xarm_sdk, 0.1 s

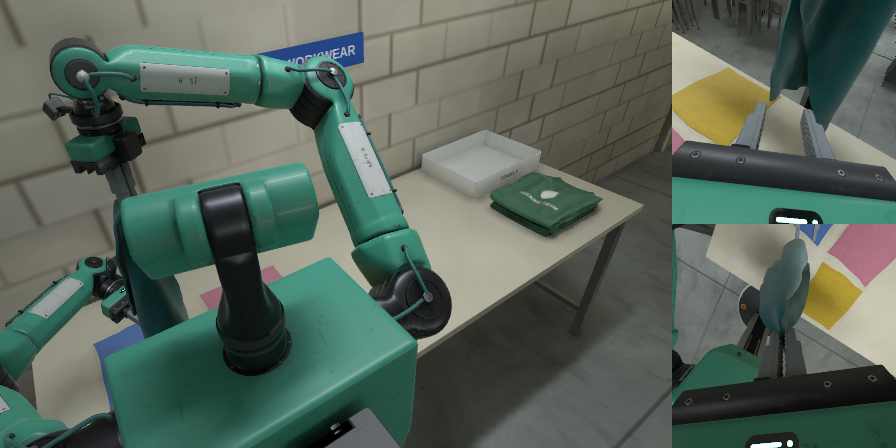R 420 61 663, -1 2 -100, 70 -72 -2, 5. L 565 89 262, -81 -48 -34, -51 86 0, 40. Base. Camera -287 86 1025, 70 -42 -58, -54 -84 -5
right.set_servo_cartesian([419.6, 61.3, 663.3, -178.9, -0.3, 44.3])
right.set_gripper_position(35)
left.set_servo_cartesian([565.2, 88.7, 262.2, -179.4, -70.0, -149.7])
left.set_gripper_position(310)
base.move(0.0, 0.0, 0.0)

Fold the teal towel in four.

right.set_servo_cartesian([419.5, 60.9, 663.3, -178.9, -0.4, 44.2])
right.set_gripper_position(12)
left.set_servo_cartesian([551.8, 65.5, 253.4, -180.4, -69.0, -154.8])
